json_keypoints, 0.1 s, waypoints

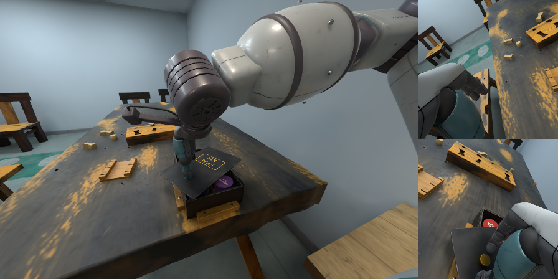R 552 -186 1085, 1 1 -100, 91 -42 0, 21, tips 22 29 153, 22 87 155, 9 54 92. L 649 250 1286, 0 0 -100, -100 0 0, 119, tips 21 14 152, 30 -130 154, 6 -130 154. Base. Head -34 24. Camera 239 -52 1324, 76 -51 -41, -56 -83 0
{"right": {"points": [551.0, -187.7, 1205.3, 533.8, -177.5, 1085.3, 571.0, -194.5, 1085.5], "thumb": [21.7, 29.0, 153.2], "index": [22.3, 86.5, 154.7], "middle": [9.0, 54.1, 92.3]}, "left": {"points": [649.3, 250.1, 1406.2, 579.7, 250.2, 1286.3, 718.7, 250.2, 1286.2], "thumb": [21.5, 13.6, 151.9], "index": [29.9, -129.6, 153.6], "middle": [5.8, -130.2, 154.5]}, "base": [0.0, 0.0, 0.000], "head": [-0.593, 0.418]}

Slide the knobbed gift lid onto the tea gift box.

{"right": {"points": [551.7, -185.3, 1206.1, 537.6, -172.0, 1085.9, 568.2, -198.7, 1086.2], "thumb": [21.9, 29.5, 153.2], "index": [21.7, 87.2, 154.6], "middle": [9.0, 54.3, 91.5]}, "left": {"points": [649.6, 250.9, 1406.3, 580.1, 250.9, 1286.2, 719.1, 250.8, 1286.3]}, "base": [0.7, -0.4, 0.000]}
